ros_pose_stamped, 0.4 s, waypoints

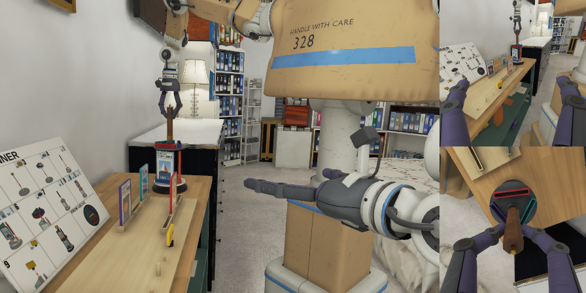R 108 -684 1116, 0 0 -100, 36 -93 0, 18, tips 0 -17 145, 0 18 146. L 382 135 1091, -26 -96 -7, -97 26 1, 126, tips 0 75 146, 0 -74 147. Base. Camera 769 410 1223, -64 -75 -18, -76 64 3
right_pose: {position: {x: 0.1082, y: -0.6845, z: 1.1157}, orientation: {x: -0.983, y: -0.185, z: 0.002, w: 0.002}}
right_gripper: {position: 0.0177}
right_thumb: {thumb_x: 0.0000, thumb_y: -0.0167, thumb_z: 0.1454}
right_index: {index_x: 0.0000, index_y: 0.0176, index_z: 0.1455}
left_pose: {position: {x: 0.3816, y: 0.1354, z: 1.0910}, orientation: {x: 0.449, y: -0.578, z: 0.410, w: 0.545}}
left_gripper: {position: 0.1261}
left_thumb: {thumb_x: 0.0000, thumb_y: 0.0746, thumb_z: 0.1460}
left_index: {index_x: 0.0000, index_y: -0.0741, index_z: 0.1465}
base: {forward: 0.0000, left: 0.0000, turn_left: 0.000}

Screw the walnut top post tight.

right_pose: {position: {x: 0.1083, y: -0.6848, z: 1.1160}, orientation: {x: -0.976, y: 0.218, z: 0.001, w: 0.000}}
right_gripper: {position: 0.0031}
right_thumb: {thumb_x: 0.0000, thumb_y: 0.0148, thumb_z: 0.1274}
right_index: {index_x: 0.0000, index_y: -0.0258, index_z: 0.1174}
left_pose: {position: {x: 0.3817, y: 0.1354, z: 1.0910}, orientation: {x: 0.449, y: -0.578, z: 0.410, w: 0.545}}
base: {forward: -0.0001, left: 0.0000, turn_left: 0.000}
